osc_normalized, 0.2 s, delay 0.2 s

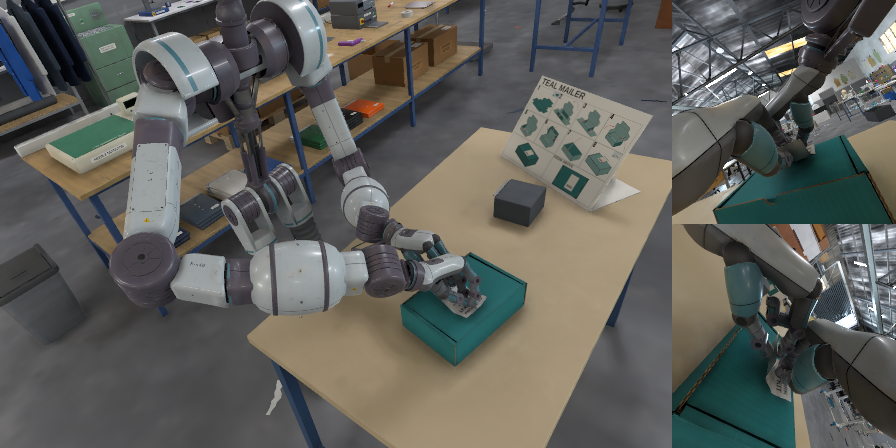R 711 -48 897, 42 19 -89, 18 94 28, 0, tips 18 59 150, 31 64 155, 6 64 155. L 658 -31 917, 76 -8 -64, -65 -7 -76, 0, tips 22 -47 152, 25 -67 154, 9 -56 79. Base. Camera 1049 -662 1673, -61 52 -60, 73 67 -17

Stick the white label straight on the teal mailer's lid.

[0.000, 0.000, 0.000, 0.000, 0.000, 0.000, 1.00, 0.006, 0.029, -0.014, -0.003, -0.018, -0.008, 0.000, -0.007, -0.003, 0.000, 0.000, 0.000, 0.000, 0.000, 0.000, 0.97, 0.002, 0.009, 0.000, -0.002, -0.011, 0.000, 0.000, 0.000, 0.000, 0.000, 0.000, 0.000]
